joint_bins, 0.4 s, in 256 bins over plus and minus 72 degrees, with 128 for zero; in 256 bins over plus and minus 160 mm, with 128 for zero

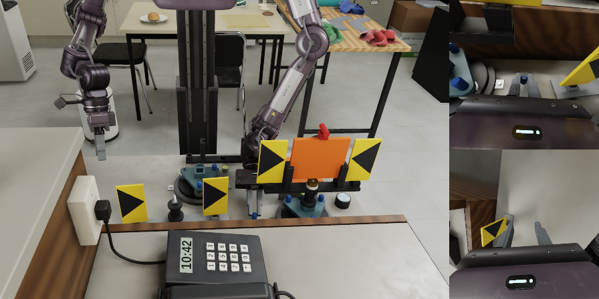R joints -25 23 4 115 -42 -61 -58, 377 -269 172, 34 0 -94, -89 -34 -32, 44. L joints 30 24 -113 57 47 -32 -98, 483 155 35, 86 -7 -50, -9 -100 0, 14. Torso joints 931. Base. Camera 1193 -2 764, -81 7 -58, 7 100 3

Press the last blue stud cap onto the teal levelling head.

128 128 128 128 128 128 128 103 126 133 125 139 138 125 121 0 128 128 128 128
